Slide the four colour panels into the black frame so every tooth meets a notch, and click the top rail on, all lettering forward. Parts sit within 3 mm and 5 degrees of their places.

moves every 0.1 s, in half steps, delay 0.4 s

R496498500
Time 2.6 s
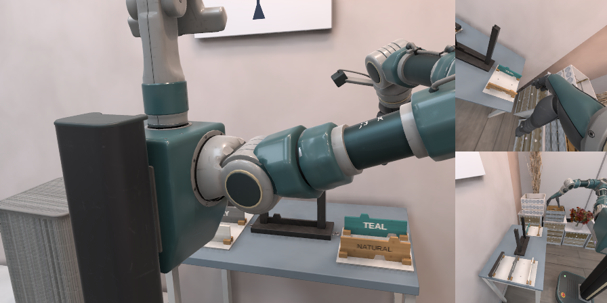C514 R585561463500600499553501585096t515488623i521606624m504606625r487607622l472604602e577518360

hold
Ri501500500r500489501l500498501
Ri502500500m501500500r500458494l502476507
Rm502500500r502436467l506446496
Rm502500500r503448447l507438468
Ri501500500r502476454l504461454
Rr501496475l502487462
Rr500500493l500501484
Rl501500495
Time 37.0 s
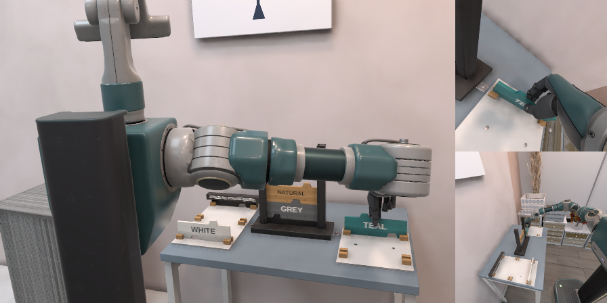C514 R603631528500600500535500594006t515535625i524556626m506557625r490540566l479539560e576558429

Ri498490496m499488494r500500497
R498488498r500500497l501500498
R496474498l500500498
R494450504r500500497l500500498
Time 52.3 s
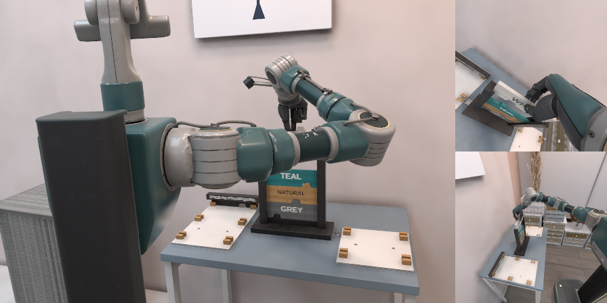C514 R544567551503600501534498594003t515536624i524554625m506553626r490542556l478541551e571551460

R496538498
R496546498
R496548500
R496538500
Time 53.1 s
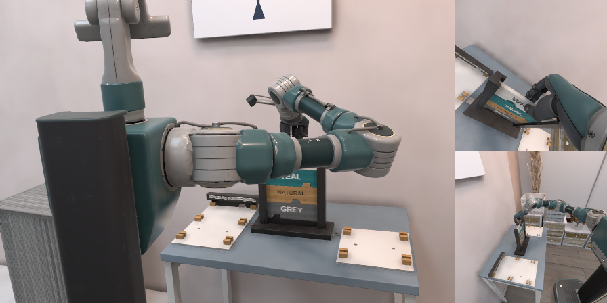C514 R544581551503600501534498594003t515536624i524553625m506553626r490542556l478541551e572556456

hold
Rt503515495i498492497m500492496
R498500498t501505499i500497499m500497499
R498498498t500499500i501500500m500501500r500499500
Rt500499500i501501500
Rt500499500i500502500m499502500
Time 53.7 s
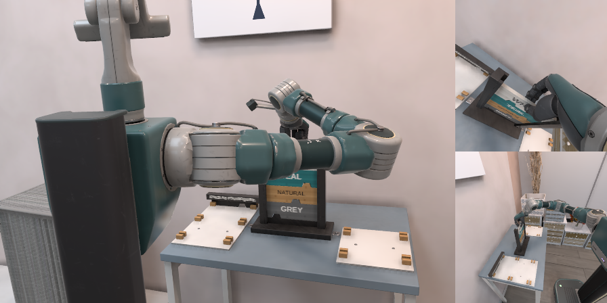C514 R544582551503600502534498594003t515535624i523554625m507553626r490543556l478541551e572556456

Rt500498500i500503500m500503500
Rt500495500i500508500m500508500r500500501l500499501
Rt500489500i500512500m500513500r500498503l501498503
R498488498t500485500i500516500m500516500r500499506l501498505
R498474498t500487500i500514500m500514500r500499504
R494452508t500493500r500500503
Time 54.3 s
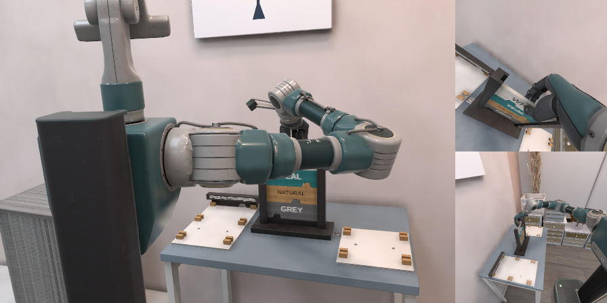C514 R544582551503600501534498594011t515532625i524558625m506558626r490542556l478541551e572556456

R489434520500500502500r500500502l500500502e489472536
R479434545i500502500r500500502e476472563
R468450573r500500502l500500502e464480581
R453480591r500500502
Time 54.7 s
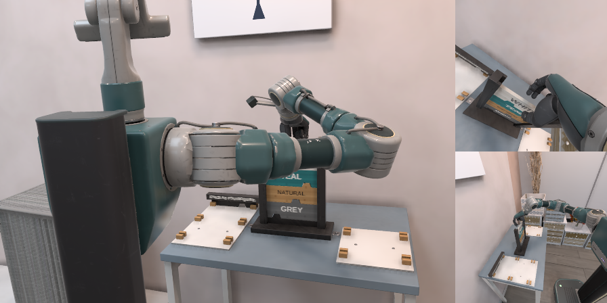C514 R544577551503600501534498594043t515517625i524575625m506575626r490540561l479539556e571555457

R447502592500500500500r500500502l501500502
R441528582r500500502
R438542572500502500500
R432558562
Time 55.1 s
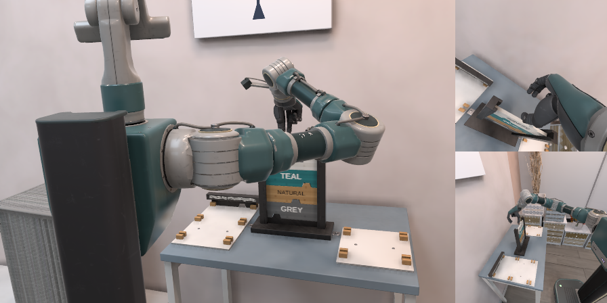C514 R539567565501600501534499594045t515517625i524576625m506576626r490540564l478539558e564550473

R428564556
R426564550502500500500
R427564546e451520543
R427566546500500502500
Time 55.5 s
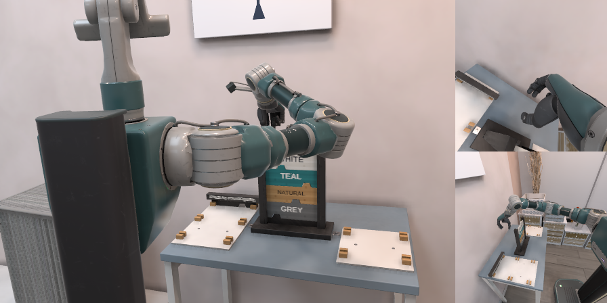C514 R526575581501600500535500594045t515517625i524577625m506576626r490540566l479539559e553553487

R427566546
R427570544
R431574542
R445580540
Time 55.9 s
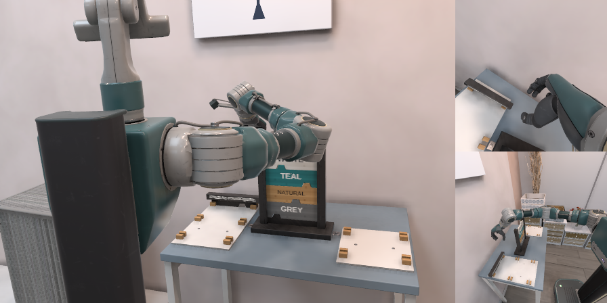C514 R512589591501600500535500594045t515517625i524577625m506576626r490540566l479539559e543557497

R459586539
R483584528
R506576514
R516556502e496520496
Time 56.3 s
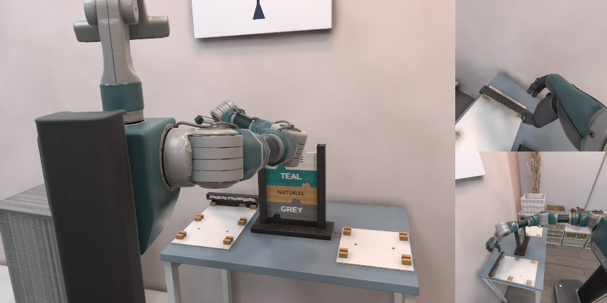C514 R499604601500600499534501594045t515517625i524577625m506576626r490540566l479539559e529563504

R508536498
R500516498
R498508498
hold
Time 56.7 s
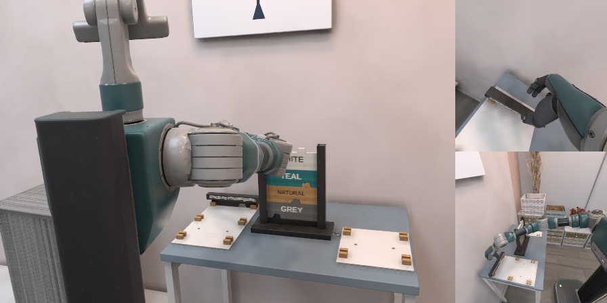C514 R498620605500600499534500594045t515517625i524577625m506576626r490540566l479539559e524570505

hold
hold
hold
R498508496t500505500i500495500m500495500
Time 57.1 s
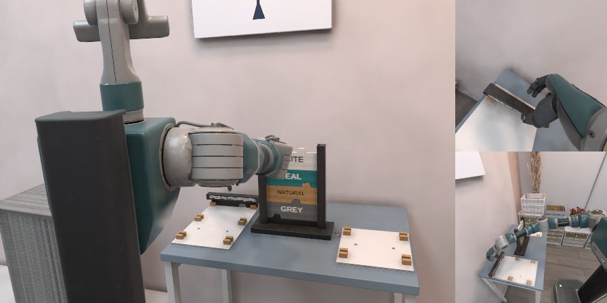C514 R498622605500600500534500594045t515517625i524577625m506576626r490540566l479539559e524570505

R498520494t500506500m500494500
R500538494i500495500m500494500
R500546496t500505500i500495500m500494500
R498542496t500505500i500495500m500494500
R496526498t500505500i500495500m500494500
R496514498t500505500i500494500m500494500
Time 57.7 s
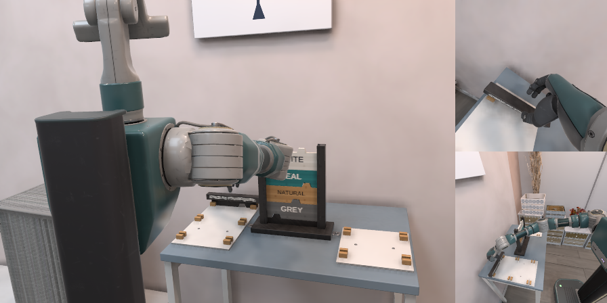C514 R499625604500600500534500594036t515521625i524572625m506571626r490540566l479539559e524572504

R498506498t500501500i500495500m500494500
Ri500494500m500499499
Rt501506498i499498499m500497498
Rt501514496i499497498m500495497r500500498l500500498
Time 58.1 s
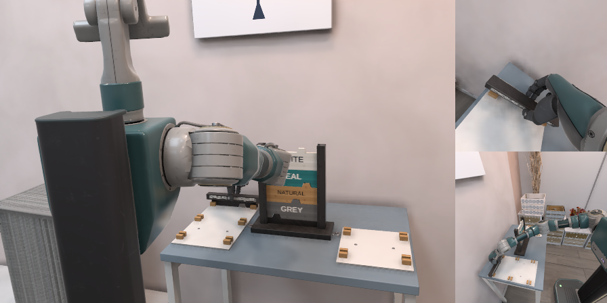C514 R499633604500600500534500594025t515526625i524567626m506565626r490540566l479539559e522576504

Rt502520495i499494498m499492497r500500497l500500497
Rt502520495i499492498m499490497l501500497
Rm499490496r500500497l501501497
Rt501518495r500500497
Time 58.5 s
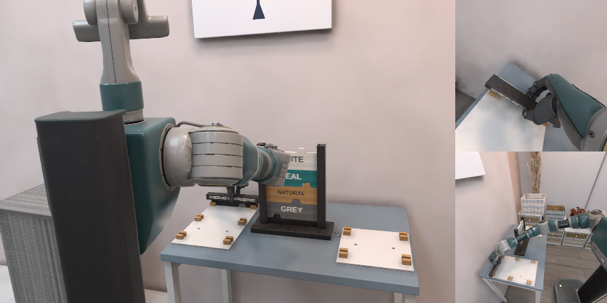C514 R499633604500600500534500594023t515526625i524563626m506563625r490540566l479539559e522576504

R498490498l500500498
R498476498r500500497l500500498
R492454498
R484434494r500501497l500501498
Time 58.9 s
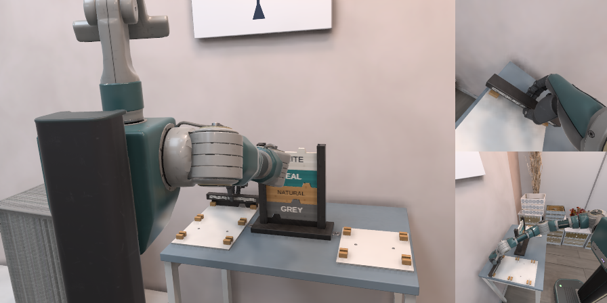C514 R499633604500600500534500594021t515528624i524564626m506564626r490540562l479539556e522576504

R470418485e510464506
R463408475e512460508
R477406463r500501498l500501499e524462501
R501406454498500498500e536462493
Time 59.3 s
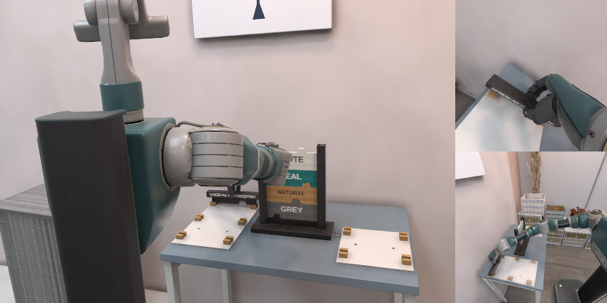C514 R498627604500600500534500594021t515528624i524564626m506564626r490540559l479540553e524573504

R530408449498500496500
R544412447498500496500i498491497r499501499l500501499
R554416448496500496500
R558418450496500496500
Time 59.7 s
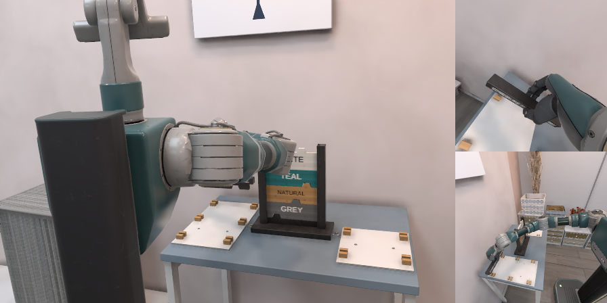C514 R493609599501600500534500594021t515528624i524564626m506564626r490542557l478541552e530565503

R558420450498500496500
R558420450498500496500
R557416452498500496500
R555416452496500496500e539458467
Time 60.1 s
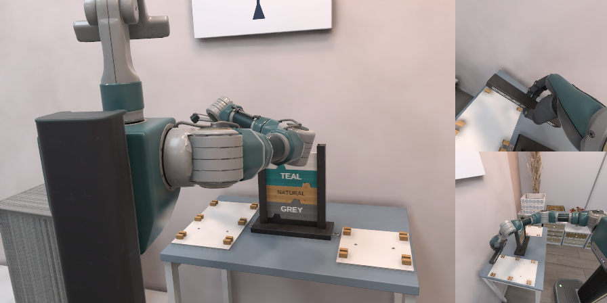C514 R503592588503600499535500594021t515528624i523564625m506563626r490543556l478542551e541558498

R552416450496500494500
R552416448
R554424444498500496500
R560434438498500496500
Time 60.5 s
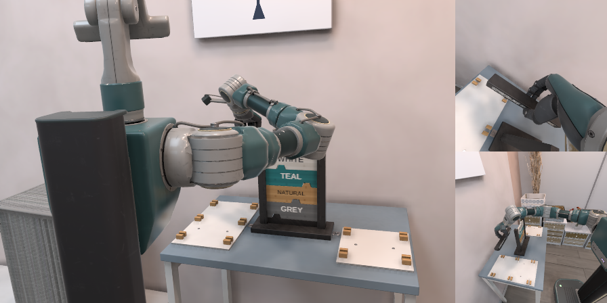C514 R515575579506600498535500594021t515528624i523564625m506563626r490543556l478542551e550551491

R566454432
R570472428
R564494434e546502427
R552510446
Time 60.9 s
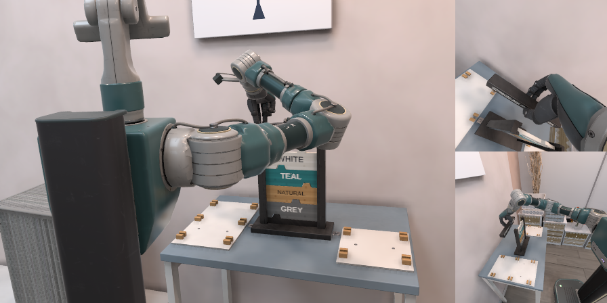C514 R526559568509600497535500594021t515528624i523564625m506563626r490543556l478542551e558545482

R531516465
R515518482
R502512494
R498506498
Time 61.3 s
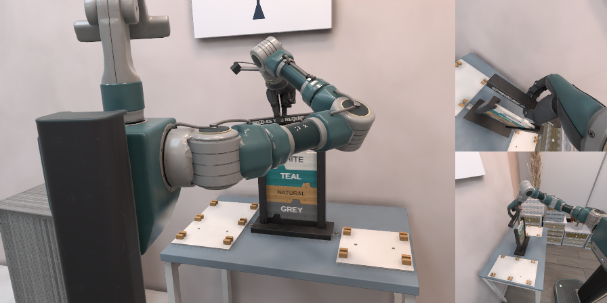C514 R540555554510599496535500594021t515528624i523564625m506563626r490543556l478542551e567545468

hold
hold
Rt500518495
hold
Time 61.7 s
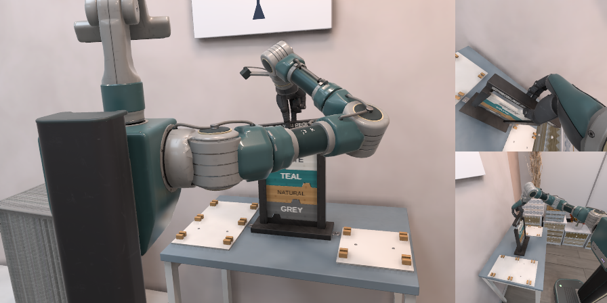C514 R544558551510599496535500594021t515528624i523564625m506563626r490543556l478542551e568546465

hold
R498504498500498500500
R496510498500496502500
R496518498
R498520498
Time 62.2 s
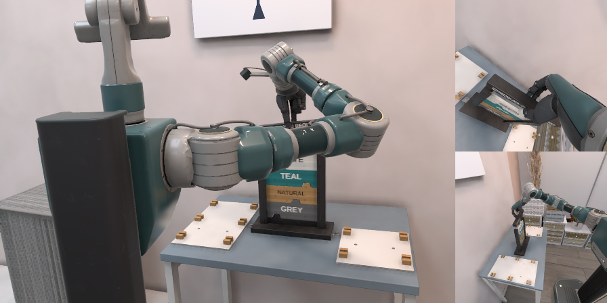C514 R544559551510599496535500594021t514528624i523563625m506563626r490543556l478542551e568546465

R498522498
R496520498
R494516500
R494510500502500502500
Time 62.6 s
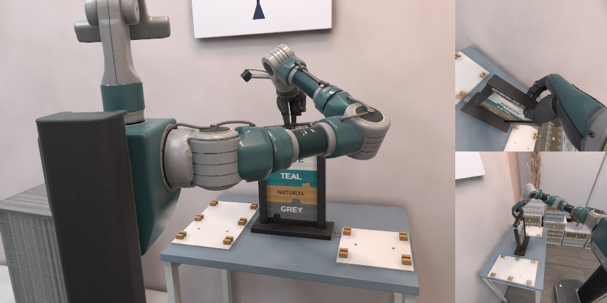C514 R544561551509600496533501594021t514528624i523563625m506563626r490543556l478542551e569548464

R498512498504500510500
R504518496505500518500
R504520496506500514500
R502514496504500506500
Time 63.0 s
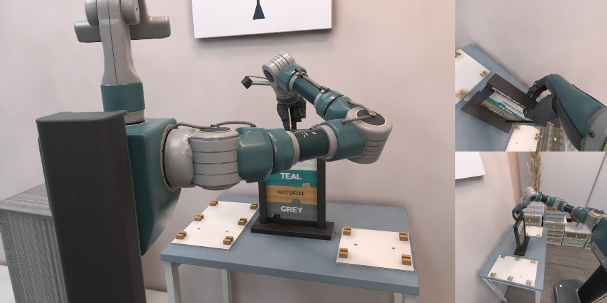C514 R544566551509600496533501594021t514528624i523563625m506563626r490543556l478542551e569550463

R498506498
hold
hold
R498502498t502529489i499486495m500486494r500500501l501499501
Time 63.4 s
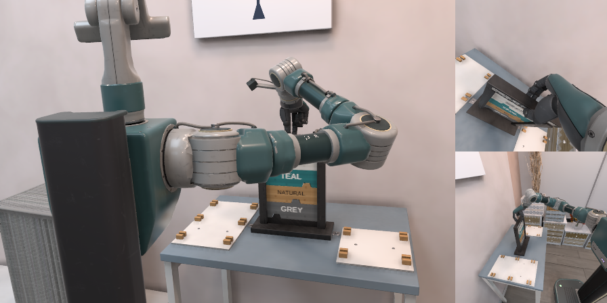C514 R544569550500600500533501594021t514528625i523563625m506563626r490543556l478542551e571552459

R498504498t505542480i498479492m499479490
R498510498t505544478i497478491m499478489
R498514498m499477489r500501500
R498520498r500501499l500501499
R498526500i497478491
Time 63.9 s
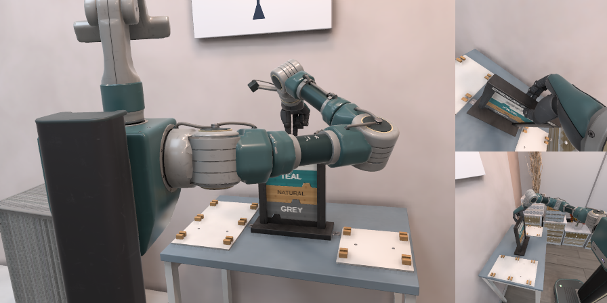C514 R544570550499600500533500594020t514528624i524563625m506563625r490542556l478541551e571552458

R496530500
R496534500t506544477
hold
hold
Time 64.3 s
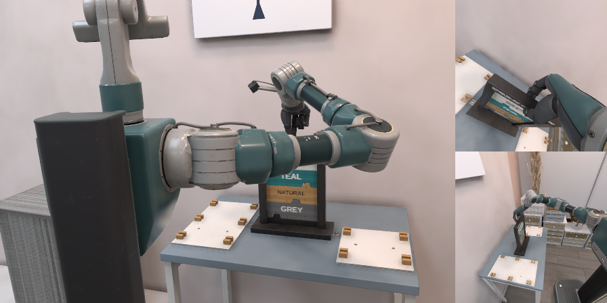C514 R545570550499600501534499594019t515529624i524563625m511563625r490543556l478542551e571552458

R496520500
R496508500
R496500500
R496494500
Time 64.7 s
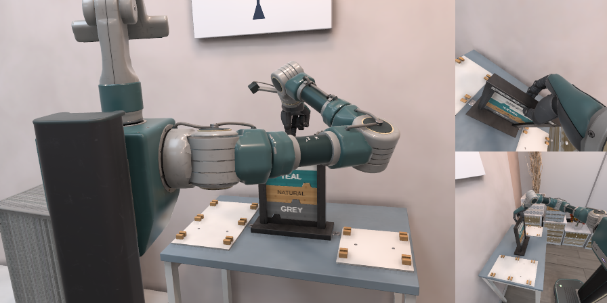C514 R545570550499600502534499594019t515529624i525563625m511563625r490543556l478542551e571553458

hold
hold
R494494498
R496492498
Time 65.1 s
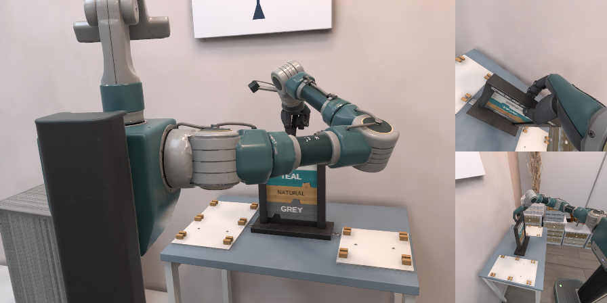C514 R545570550499600500534501594019t515528624i525563625m511562626r490543556l478542551e571552459

hold
hold
R496496498t502525492i498489496m496488495
R498500498500500500500t500499500i500499500m500499500
Ri500501500m501501500
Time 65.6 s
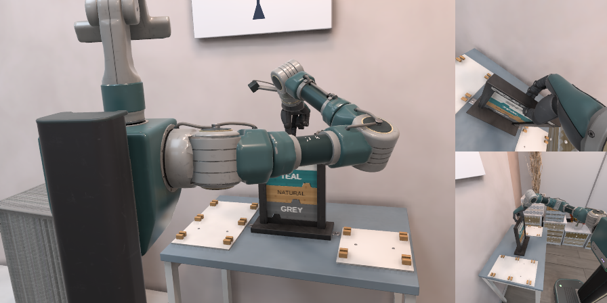C514 R545570550499600499533501594019t516528624i525563625m511563626r490543556l478542551e571552458

Rt500499500i500502500m501501500
R498498498t500499499m501502499
R498492498t500498499i500502499m500502499
R496482498t500494499i500508500m500509499r500498504l500498503
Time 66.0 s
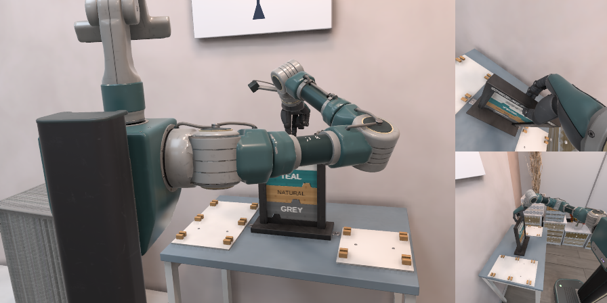C514 R545570550499600500534500594023t515526625i525564625m510564626r490543556l478542551e571552458

R496470496t500490500i500513500m499512500r500499503l500499503
R492448486t500487501i499517501m498515500r500498507l501498506
R489428474t500485500i499518500m497516500r500500504l501500504e502472502
R480424449502502498500t500484500i499518500m497517500r500500504l500500503e504470488
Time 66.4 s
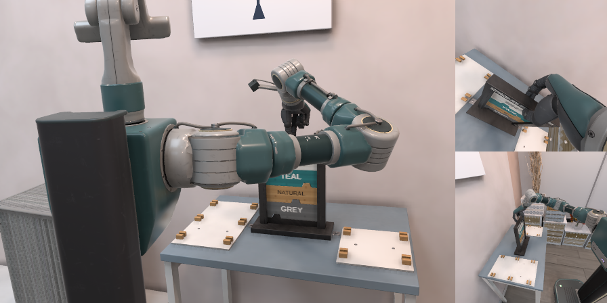C514 R545568550499600499533501594029t515523624i525567625m511567625r490543556l478542551e571552459

R472436427i499510500r500500502l500500502e509476474
R470460419m498506500r500500502e511488466
R474478427e511488462
R480492445498500500500r500500502l500500501e509496470
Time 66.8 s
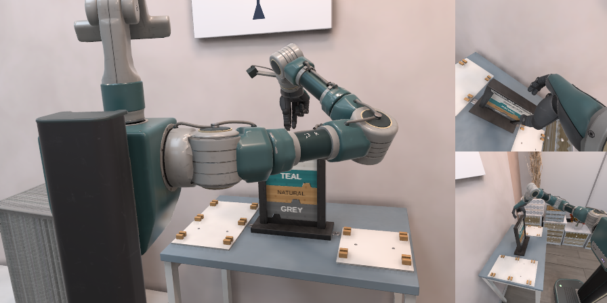C514 R543556545499600500534500594066t515507624i524589626m508587625r490541563l478540557e571547459

R485498464r500499501e505496480
R490500484r500499501e502500490
R494498494r500499501l501499501e502502494
hold
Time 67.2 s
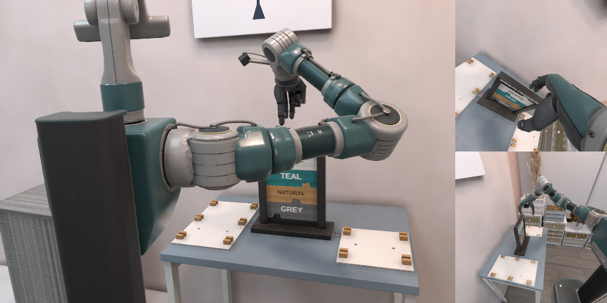C514 R538550531500600501535499594078t515500624i523593626m506593626r490541565l478540558e573544452

hold
hold
hold
hold
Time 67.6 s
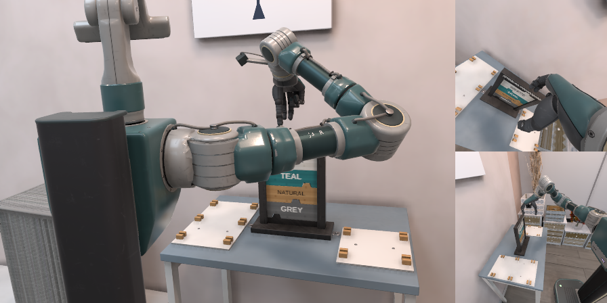C514 R537550529500600500534500594078t515500624i523593626m506593626r490540566l479539559e573545451

hold
hold
hold
hold
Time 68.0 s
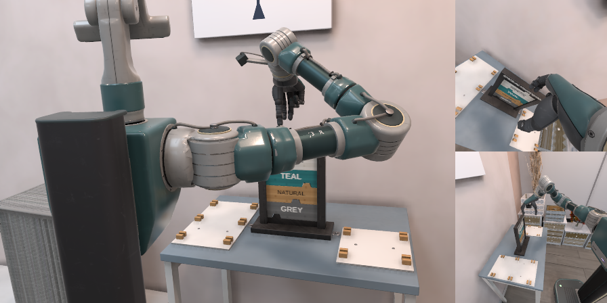C514 R537550529500600500534500594078t515500624i523593626m506593626r490540566l479539560e573545451

hold
hold
hold
hold
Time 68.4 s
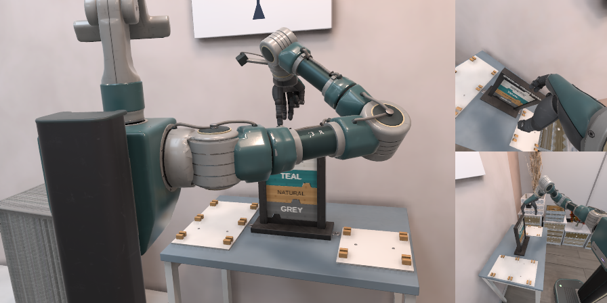C514 R537550529500600500534500594078t515500624i523593626m506593626r490540566l479539560e573545451

done
